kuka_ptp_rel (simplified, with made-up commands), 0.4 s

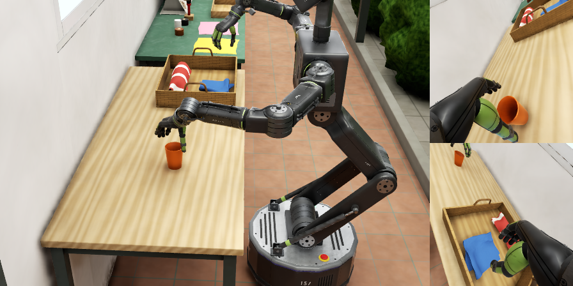R joints 83 91 -63 111 105 -73 -11, 398 -387 222, -1 0 -100, 84 54 -1, 50, tips 15 14 124, 21 79 125, 4 79 125, -13 80 122, -28 82 109. L joints 83 63 -84 80 113 -55 -42, 557 320 108, 6 -7 -100, -64 76 -10, 96, tips 16 12 123, 21 -106 124, 4 -106 125, -13 -107 122, -28 -103 103. Torso joints 357. Base. Camera 333 1930 1061, 4 -86 -51, -100 -5 1

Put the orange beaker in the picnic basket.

R: GRIP(50.9)
L: PTP_REL {A1 -3.00, A2 -0.78, A3 -2.71, A4 -1.22, A5 1.72, A6 4.82, A7 -3.53}
